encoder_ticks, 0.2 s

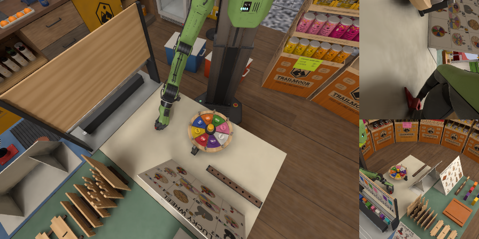R joints 3 22 84 -36 -30, 544 -391 16, 28 -63 -73, 91 40 0, 8, tips 15 31 125, 16 64 126, 6 44 68, -10 42 61. Torso joints 829. Base. Camera 900 -141 849, -44 -14 -89, -18 98 -6
2086,2302,2998,1638,1712,8,15,31,125,16,64,126,6,44,68,-10,42,61,829,0,0,2048

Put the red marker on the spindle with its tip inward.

2077,2302,2998,1662,1691,0,15,36,124,16,58,125,6,44,68,-10,42,61,829,0,0,2048
